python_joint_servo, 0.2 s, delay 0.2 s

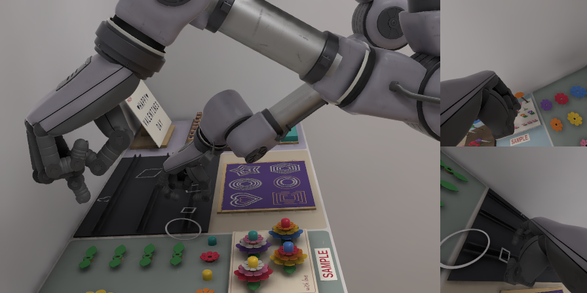R joints -27 -6 85 -55 -39 63, 270 -305 26, -7 -19 -98, 85 -53 4, 16, tips 15 25 108, 23 68 109, 5 44 74, -11 40 66, -27 37 59. L joints -10 4 132 3 -85 3, 394 281 283, 0 0 -100, -100 0 0, 0, tips 21 -44 80, 20 -47 125, 5 -44 74, -11 -40 66, -27 -37 59. Torso joints 742. Base. Camera 315 870 500, -9 -95 -30, -99 12 -7
right.servo_j([-0.464, -0.099, 1.489, -0.962, -0.683, 1.094])
right.gripper.move(0.016)
right.move_thumb(0.015, 0.025, 0.108)
right.move_index(0.023, 0.068, 0.109)
right.move_middle(0.005, 0.044, 0.074)
right.move_ring(-0.011, 0.040, 0.066)
right.move_little(-0.027, 0.037, 0.059)
left.servo_j([-0.176, 0.069, 2.309, 0.047, -1.486, 0.048])
left.gripper.move(0.000)
left.move_thumb(0.021, -0.044, 0.080)
left.move_index(0.020, -0.047, 0.125)
left.move_middle(0.005, -0.044, 0.074)
left.move_ring(-0.011, -0.040, 0.066)
left.move_little(-0.027, -0.037, 0.059)
torso.move(0.742)
base.move(0.000, 0.000, 0.000)

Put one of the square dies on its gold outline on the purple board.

right.servo_j([-0.443, -0.089, 1.422, -0.994, -0.657, 1.141])
right.move_thumb(0.016, 0.025, 0.108)
left.move_index(0.020, -0.047, 0.124)
